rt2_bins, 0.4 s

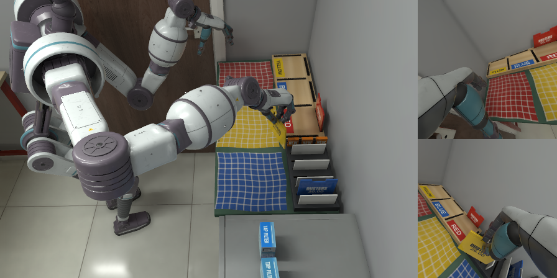R 667 -513 218, 14 0 -99, 99 -4 14, 0, tips 22 46 153, 30 65 155, 6 66 155. L 654 -28 202, 0 0 -100, -100 0 0, 119, tips 21 14 152, 30 -130 154, 6 -130 154. Base. Camera 192 -1179 1125, 20 59 -78, 91 -41 -8

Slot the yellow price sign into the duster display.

0 128 130 129 129 129 122 255 128 128 128 128 128 128 128 128 128 128 128 128 128 128 128 0 128 128 128 128 128 128 128 128 128 128 128 128
